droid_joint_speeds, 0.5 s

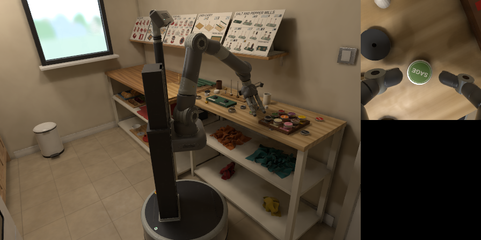R joints -47 11 -18 116 -23 49 112, 522 207 36, 26 -6 -96, 0 -100 6, 53, tips 0 -39 162, 30 122 159, 0 37 164, -30 125 157. Torso joints 565. Base. Camera 3 -1243 675, 2 91 -42, 100 -5 -8

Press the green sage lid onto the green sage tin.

[0.01, 0.07, 0.01, 0.05, 0.05, -0.14, 0.06, 0.65, 0.000, 0.000, 0.000, 0.000, 0.000, 0.000, 0.000, 0.000, 0.000, 0.000, 0.000, 0.000, 0.000, 0.000, 0.000, 0.000]
